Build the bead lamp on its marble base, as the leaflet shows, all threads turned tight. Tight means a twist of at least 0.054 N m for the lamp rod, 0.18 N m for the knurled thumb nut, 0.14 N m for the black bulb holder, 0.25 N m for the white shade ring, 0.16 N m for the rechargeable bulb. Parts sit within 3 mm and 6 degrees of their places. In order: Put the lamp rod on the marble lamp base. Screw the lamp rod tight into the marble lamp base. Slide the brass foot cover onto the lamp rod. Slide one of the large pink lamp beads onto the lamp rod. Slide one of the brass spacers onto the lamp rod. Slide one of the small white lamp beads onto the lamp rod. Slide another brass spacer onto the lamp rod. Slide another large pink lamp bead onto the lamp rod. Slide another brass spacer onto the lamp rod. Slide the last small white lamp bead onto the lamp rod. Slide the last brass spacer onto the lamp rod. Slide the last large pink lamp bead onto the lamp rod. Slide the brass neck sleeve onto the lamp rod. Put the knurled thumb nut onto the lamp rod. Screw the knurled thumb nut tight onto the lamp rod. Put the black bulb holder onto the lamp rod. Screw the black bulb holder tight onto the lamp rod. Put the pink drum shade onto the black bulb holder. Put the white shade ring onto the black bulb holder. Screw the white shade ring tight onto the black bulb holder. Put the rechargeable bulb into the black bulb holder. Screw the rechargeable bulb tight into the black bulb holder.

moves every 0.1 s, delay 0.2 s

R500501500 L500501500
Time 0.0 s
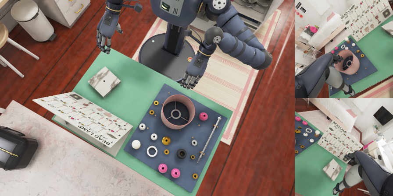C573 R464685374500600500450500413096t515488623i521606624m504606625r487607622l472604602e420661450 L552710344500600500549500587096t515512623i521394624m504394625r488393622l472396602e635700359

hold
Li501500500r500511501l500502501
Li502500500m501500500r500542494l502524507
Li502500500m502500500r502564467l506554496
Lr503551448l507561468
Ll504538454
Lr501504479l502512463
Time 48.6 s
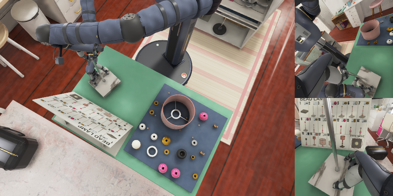C573 R433760361544581462436499423055t520499625i517595626m506543573r490541564l479539558e423688470 L437694358500600500404500471000t517463624i516444626m506455563r490457556l478458551e488636352

L499502498500498500500t500503500i499498500
L499502498500480500500t500504500i500497500
L499503498500458500500t499504500i500495500m500501504r500500503l501502502
L499503497500446500500t498502500r500501504l500501503
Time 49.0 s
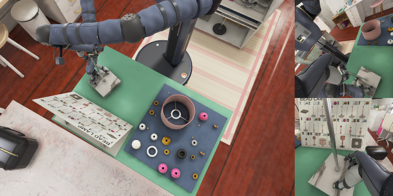C573 R433760361544581462436499423055t520499625i517595626m506543573r490541564l479539558e423688470 L437694358500600500406500467003t518466624i516441626m506455563r490457556l478458551e488636352

L500502498500443500500t498501500m500501508r500502507l501502506e532498459
L500501498501443500500t498501500i499500500m500500505l500501504
L500501499501443500500m500500503r500499504e548490458
L499501499501442501500m500500502r500500502l500500502
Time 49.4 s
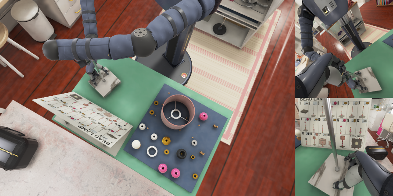C573 R433760361544581462436499423055t520499625i517595626m506543573r490541564l479539558e423688470 L437694358500600499466499406007t516469624i516437626m507456570r490459562l478460556e501637335

L499501499501442501500m500500502r500500502e549482469
L500502498501444501500
L500501499501447501500m500500502l501500501e535467488
L499501500501452501500m500500502r500501501
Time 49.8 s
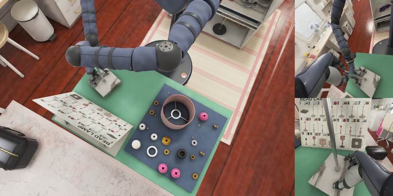C573 R433760361544581462436499423055t520499625i517595626m506543573r490541564l479539558e423688470 L437694358501600499538499408007t515469624i515437626m507456572r490459565l478460558e516633324

L499502500500457501500
L499503500500461500500l500501501e496439526
L499502499500468500500
L499501498500477500500
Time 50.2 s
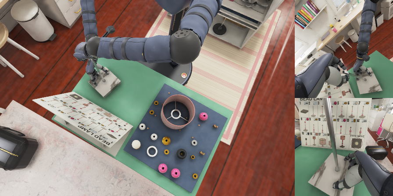C573 R433760361544581462436499423055t520499625i517595626m506543573r490541564l479539558e423688470 L437694358500600500588500453007t515469624i515437626m507456574r490460566l479460559e526617323

L499502498500483500500e489469529
L499502498500485500500e495484516
L500502498500486500500e498491508
L499502498500485500500e499494506
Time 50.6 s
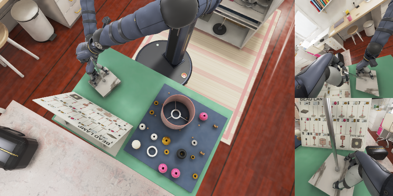C573 R433760361544581462436499423055t520499625i517596626m506543573r490541564l479539558e423688469 L437694358500600500599500484007t515469624i515437626m507456574r490460566l478461559e521597337

L499502499500485500500e500499501
L498502500500485500500e503506494
L499503499501476500500e502515487
L499503498501463500500
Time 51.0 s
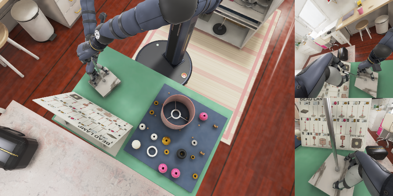C573 R433760361544581462436499423055t520499625i517596626m506543573r490541564l479539558e423688470 L437694358500600499600500505007t515469624i515437626m507456574r490460566l478461559e520595339

L499502498500454500500
L498502500499449500500e474515508
L497502500499446500500e471526505
L499503499500444500500e469539502
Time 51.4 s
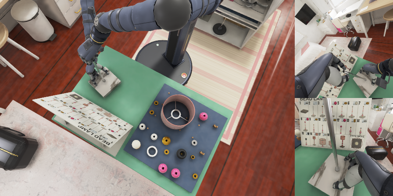C573 R433760361544581462436499423055t520500625i517596626m506543573r490541564l479539558e423688470 L437693358499600500576501565007t515469624i515437626m507456574r490460566l478461559e514602338

L500503499501443499500e467541507
L500504499501442499500
L499504500500443499500e469518526
L499503501500443499500e472514528
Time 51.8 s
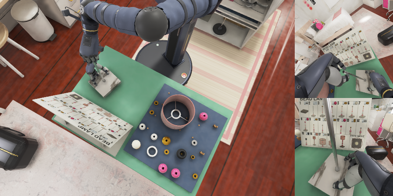C573 R433760361544581462436499423056t520499625i517595626m506543573r490541564l479539558e423688470 L437693357499600500502500600007t515469624i515437626m507456574r490460566l478461559e500617342

L499503500501443499500
L499502499501443500500
L499503499501450500500e487529509
L499503498500472499500
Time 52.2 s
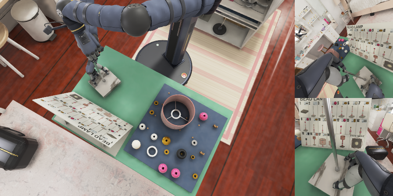C573 R433760361544581462436499423055t520499625i517596626m506543573r490541564l479539558e423688470 L437694358500600500434500575007t515469624i515437626m507456574r490460566l478461559e492623349

L500503498500491499500
hold
hold
Lt500495500i501506500
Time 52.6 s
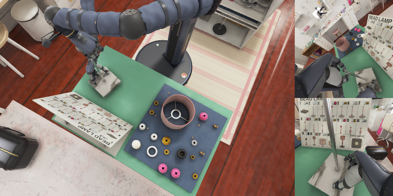C573 R433760361544581462436499423055t520499625i517595626m506543573r490541564l479539558e423688470 L437694358500600500412500547007t515469624i515437626m507456574r490460566l478461559e489631352

L499502498500501500500
Li501507500
L499502498500501500500t499496500i500502499
L499503499501502500500t499496500i500501499
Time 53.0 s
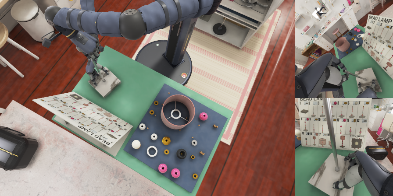C573 R433760361544581462436499423055t520499625i517595626m506543573r490541564l479539558e423688470 L437694358500600499412500547001t515465624i516441626m507456574r490460566l478461559e489631352

Lt500500499i501504499
L498502499500501500500t501495498i502511497m500500499r500500499l501500499
L498502498500505500500t502489496i503517495m500500497r500500497l501500497
L498502499500524500500t502484494i503520492e506483497
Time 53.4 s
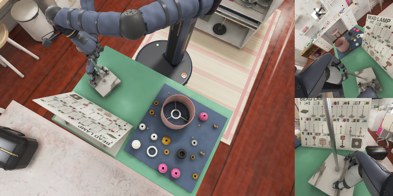C573 R433760361544581462436499423055t520499625i517595626m506543573r490541564l479539558e423688470 L437694358500600500413500549000t515464624i516442626m507456574r490460566l478461559e489631351

L498502499500544500500m500500497r500500497l501500497e512472492
L498502499500555500500m500500497r500500497l501499497
L498502499500557500500m500500497
L498502498501558500500m500500497r500500497l500500498
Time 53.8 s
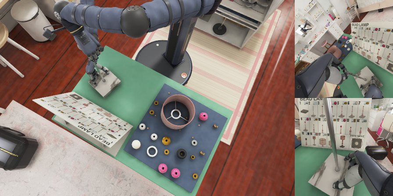C573 R433760361544581462436499423055t520499625i517596626m506543573r490541564l479539558e423688470 L438694358500600500442500581000t515462624i516444626m507456570r490460563l479461556e491625350

L498502499501558500500m500500497r500499497l500500498
L498502499500557500500
L498502500500557500500m500500497r500499498l500499498e539492470
L498502500501557500500
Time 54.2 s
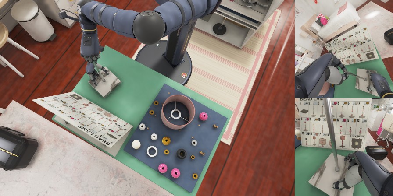C573 R433760361544581462436499423055t520499625i517595626m506543573r490541564l479539558e423688470 L438694357500600500523500597000t515463624i516444626m507456567r490460559l479461553e502618339

L499502500501556500500e542501472
L499502500501552501500m500499498r500499499l500499499
L499502501501548500500e531503483
L499502501501543500500
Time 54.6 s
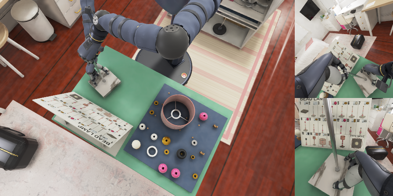C573 R433760361544581462436499423056t520499625i517595626m506543573r490541564l479539558e423688470 L437694357501600499587500549000t515463624i516444626m507456564r490459558l479460552e518617327

L499502500501537500500r499499499l500499500
L499502500501533500500
L499502501501532500500
L499502500501532500500e505529491
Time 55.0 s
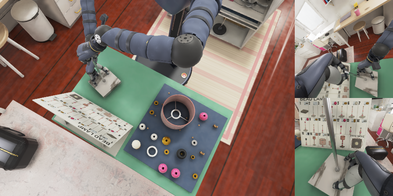C573 R433760361544581462436499423056t520499625i517595626m506543573r490541564l479539558e423688470 L437694357500600499600500491000t515463624i516444626m507455563r490458557l478458551e529620321

L499502500501534500500
L500502500500535500500
L499502500500539500500
L499502500500544499500
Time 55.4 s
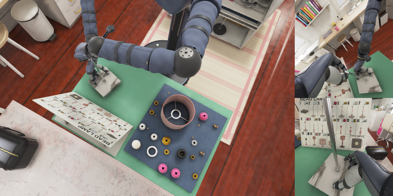C573 R433760361544581462436499423056t520499625i517595626m506543573r490541564l479539558e423688470 L437694357500600500584500446000t515463624i516445626m507455563r490458556l478458551e530631318

L500502499500550499500e466516515
L500502499500554500500
L499502500500556500500
L499502499500557500500e450501535
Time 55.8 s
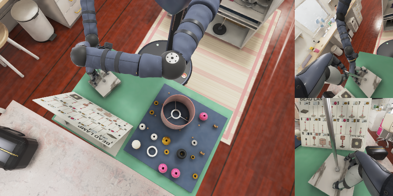C573 R433760361544581462436499423056t520499625i517595626m506543573r490541564l479539558e423688470 L437694357500600500532500405000t515463624i516445626m507455563r489458556l478458551e521641321

L499502499500557499500
L499502499499557499500
L499502498498556500500e464493541
L499502498498551500500e472481536
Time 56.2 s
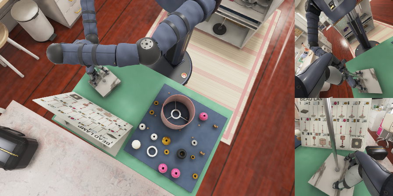C573 R433760361544581462436499423056t520499625i517595626m506543573r490541564l479539558e423688470 L437694358500600501451501413000t516464624i516445625m507455563r489458556l478458551e501644335

L499502498498546500500e479473530
L499502497499531499500
L499502497499513499500
Le499493503
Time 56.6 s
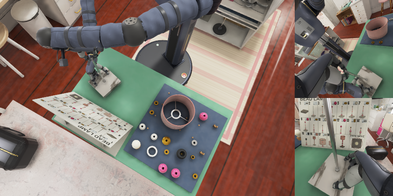C573 R433760361544581462436499423055t520499625i517595626m506543573r490541564l479539558e423688470 L437694358500600501406500466000t517464624i516445625m507455563r489458556l478458551e489638350

hold
hold
hold
hold
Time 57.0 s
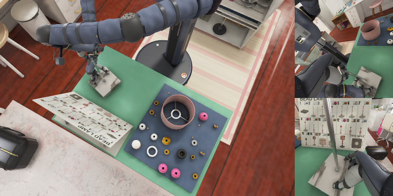C573 R433760361544581462436499423055t520499625i517595626m506543573r490541564l479539558e423688470 L438694358501600501404501471000t517464624i516445625m507455563r489458556l478458551e488636352

hold
L498502497
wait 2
Lt501490497i502511496
Lt500498500i500502500
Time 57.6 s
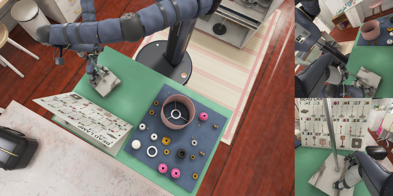C573 R433760361544581462436499423055t520499625i517596626m506543573r490541564l479539558e423688470 L437694358501600500404501471000t516464624i516444626m507455563r489458556l478458551e488636353

L498502497500499500500t500501500i500499500
L498502498500495500500t500503500i500498500
L499503498500476501500t500504500i500498499
L499503498500455501500t500504500i500497499
L500502497500445500500t500501500
L500502498501443500500
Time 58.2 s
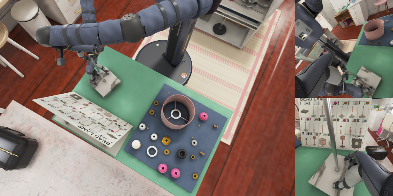C573 R433760361544581462436499423055t520499625i517596626m506543573r490541564l479539558e423688469 L437694358500600500410500457003t516466624i516441626m507455563r489458556l478458551e489636351

L499502499501443500500t500501500i499498500m500500502r500501504l500500502
L499501499501443500500m500501507l501502505e546491460
L500501499501442501500t499501500m500501505r501503505l501503504
L500501499501442501500t499501500m499501507r500501505l501502505e549480470
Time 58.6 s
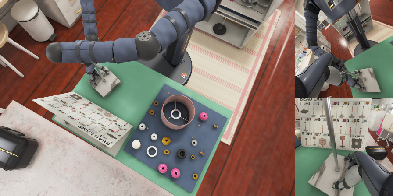C573 R433760361544581462436499423056t520499625i517595626m506543573r490541564l479539558e423688470 L437694357500600499470499405006t516467624i516439625m507455563r490458557l478458551e502638334

L500501499501445501500m499500505r500500504l500500503
L499501499501447501500m499500505r500499504l500500503e534468489
L499502500501453501500m500500502r500500502
L499502501501459501500m500500502e509450511
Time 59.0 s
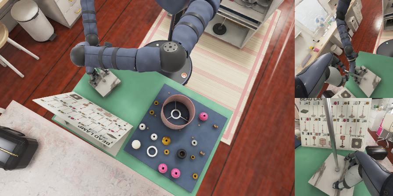C573 R433760361544581462436499423056t520499625i517595626m506543573r490541564l479539558e423688470 L437694357501600499550499414007t515469624i515437625m506457571r490460564l479461557e521630322

L499502501500463501500
L499501500500470500500
L499502499500478500500l501500501
L499502497500483500500e488468530
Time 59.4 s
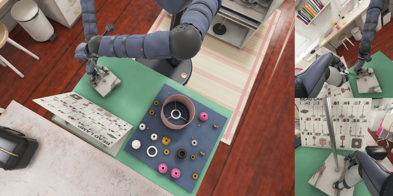C573 R433760361544581462436499423056t520499625i517595626m506543573r490541564l479539558e423688470 L437694358500600500592500460007t515469624i515437625m506457574r490460566l478461559e525610326

L500502497500485500500e495483517
L500502498500486500500e498492508
L499502499500486500500e498495505
L499502500501485500500
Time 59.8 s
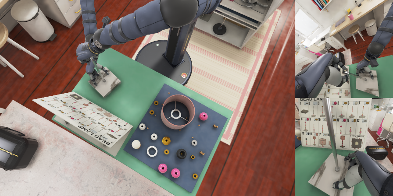C573 R433760361544581462436499423055t520499625i517596626m506543573r490541564l479539558e423688470 L437694357500600500599500487007t515469624i515437625m506457574r490460566l479461560e520596338

L499503500501484500500e503507493
L499503499500474500500e502516486
L499502498500462500500
L498502498500453500500
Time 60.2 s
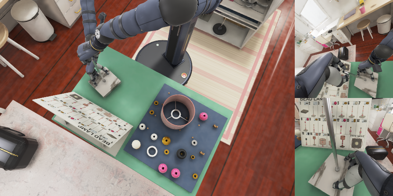C573 R433760361544581462436499423055t520499625i517596626m506543573r490541564l479539558e423688470 L437694358500600500600500509007t515469624i515437625m506457574r490460566l479461560e520597338

L497502500500447500500e472513512
L497503500500444500500e469529506
L499503499500443499500e469544500
L500503498501442499500e467541508
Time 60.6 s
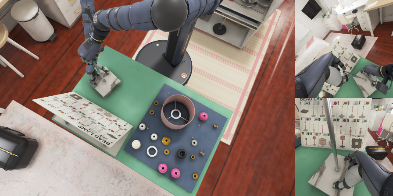C573 R433760361544581462436499423055t520499625i517596626m506543573r490541564l479539558e423688470 L437694357499600500574501568007t515469624i515437625m506457574r490460566l479461560e513603338

L501504499501442499500
L500504500500443499500e469516527
L499503501500443499500e473513528
L499503500501443499500
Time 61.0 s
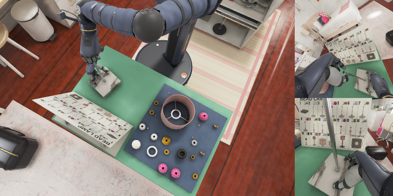C573 R433760361544581462436499423056t520499625i517595626m506543573r490541564l479539558e423688470 L437694357499600500498500600007t515469624i515437625m506457574r490460566l479461560e500618342

L499502499501443499500
L499502498501454499500e488525509
L499503499500477500500
L499503499500494500500
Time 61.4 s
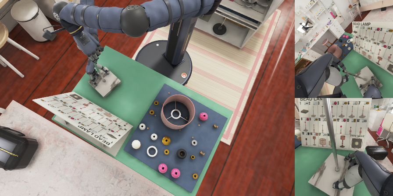C573 R433760361544581462436499423055t520499625i517596626m506543573r490541564l479539558e423688470 L437694357500600500424500564007t515469624i515437625m506457574r490460566l479461560e490626351

L499502499
hold
hold
Lt500498500i500503500
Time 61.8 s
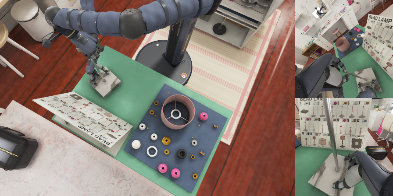C573 R433760361544581462436499423056t520499625i517596626m506543573r490541564l479539558e423688470 L437694358500600500412500547007t515469624i515437625m506457574r490460566l479461560e489630352

Lt500496500i501505500
L499502499500501500500
Lt500497500i501505500
L499502498500501500500t500497500i499500500
hold
